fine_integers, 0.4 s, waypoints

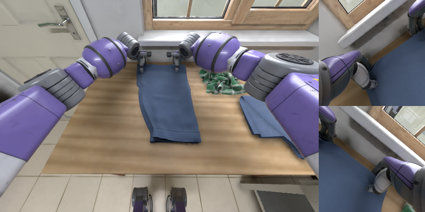R 739 -99 825, 7 1 -100, 100 7 7, 23, tips 15 28 124, 21 65 125, 4 65 125, -12 66 122. L 741 96 823, 7 -2 -100, -99 8 -7, 25, tips 13 -23 125, 21 -62 125, 4 -65 126, -13 -65 122. Base. Head 0 54. Camera 182 0 1214, 58 0 -81, 0 -100 0
73940,-9853,82460,21103,22599,842,2282,1461,2753,12444,2088,6519,12528,413,6549,12527,-1232,6589,12154,74072,9590,82348,-21086,22815,-949,2548,1293,-2341,12452,2110,-6245,12517,421,-6535,12561,-1271,-6460,12182,0,0,0,-15,9510

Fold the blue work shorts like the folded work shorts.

75127,-9885,82447,20926,22406,1197,3560,1458,2175,12446,2089,7149,12537,413,7174,12533,-1232,7206,12157,75306,9649,82396,-20907,22633,-1315,4476,1309,-1182,12331,2110,-7077,12521,422,-7148,12555,-1271,-7245,12182,-14,1,0,-15,9484
